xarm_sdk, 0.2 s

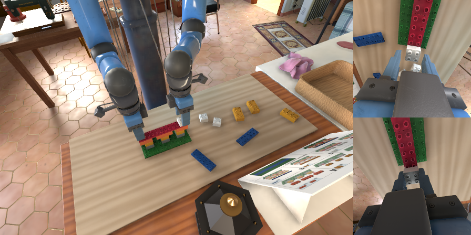R 431 -204 912, 0 0 -100, 100 -5 0, 30. L 439 -37 914, 0 1 -100, -100 6 0, 48. Base. Camera 857 -210 1432, -62 22 -75, 41 91 -7
right.set_servo_cartesian([430.5, -203.9, 911.8, -179.9, 0.0, 87.0])
right.set_gripper_position(274)
left.set_servo_cartesian([438.7, -37.3, 913.7, 180.0, 0.3, -93.2])
left.set_gripper_position(437)
base.move(0.0, 0.0, 0.0)

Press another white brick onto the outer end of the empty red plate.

right.set_servo_cartesian([430.2, -199.5, 907.5, -179.9, 0.0, 87.1])
right.set_gripper_position(1)
left.set_servo_cartesian([439.8, -26.0, 926.4, 180.0, 0.3, -96.2])
base.move(-0.1, 0.0, 0.0)
